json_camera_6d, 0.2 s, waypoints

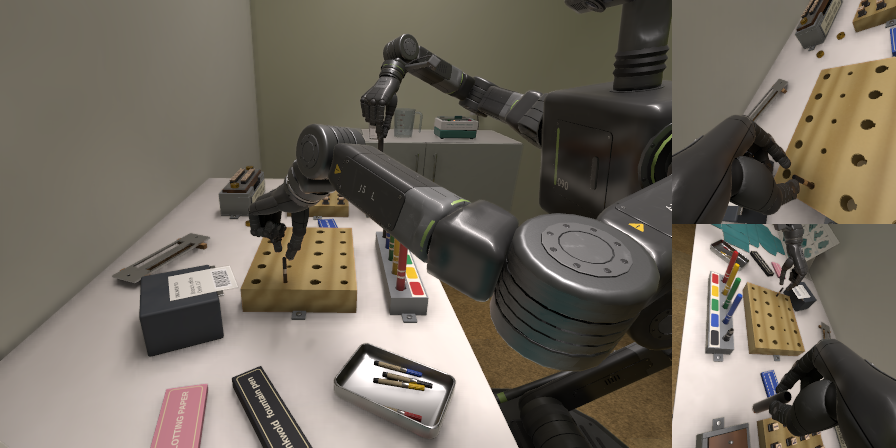R 118 -233 975, -1 92 38, -58 31 -76, 2, tips 15 35 124, 16 58 126, 6 45 63, -10 43 56, -22 42 51. L -89 41 647, -8 89 44, 74 35 -58, 6, tips 15 -31 124, 15 -62 126, 6 -43 74, -10 -40 66, -22 -39 59. Base. Camera 402, 1 -92 -39
{"right": {"position": [0.118, -0.233, 0.975], "rotation": [0.817, 0.232, -0.527, -0.576, 0.307, -0.757], "gripper": 0.002, "thumb": [0.015, 0.035, 0.124], "index": [0.016, 0.058, 0.126], "middle": [0.006, 0.045, 0.063], "ring": [-0.010, 0.043, 0.056], "little": [-0.022, 0.042, 0.051]}, "left": {"position": [-0.089, 0.041, 0.647], "rotation": [0.672, -0.276, 0.687, 0.736, 0.350, -0.579], "gripper": 0.006, "thumb": [0.015, -0.031, 0.124], "index": [0.015, -0.062, 0.126], "middle": [0.006, -0.043, 0.074], "ring": [-0.010, -0.040, 0.066], "little": [-0.022, -0.039, 0.059]}, "base": [0.000, 0.000, 0.000]}

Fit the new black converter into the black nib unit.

{"right": {"position": [0.118, -0.233, 0.975], "rotation": [0.817, 0.232, -0.527, -0.576, 0.308, -0.757], "gripper": 0.000, "thumb": [0.017, 0.046, 0.121], "index": [0.018, 0.045, 0.122], "middle": [0.006, 0.045, 0.063], "ring": [-0.011, 0.043, 0.056], "little": [-0.022, 0.042, 0.051]}, "left": {"position": [-0.089, 0.050, 0.651], "rotation": [0.672, -0.276, 0.687, 0.736, 0.350, -0.580], "gripper": 0.006, "thumb": [0.015, -0.031, 0.125], "index": [0.015, -0.062, 0.126], "middle": [0.006, -0.044, 0.074], "ring": [-0.010, -0.040, 0.066], "little": [-0.021, -0.039, 0.059]}, "base": [0.000, 0.000, 0.000]}
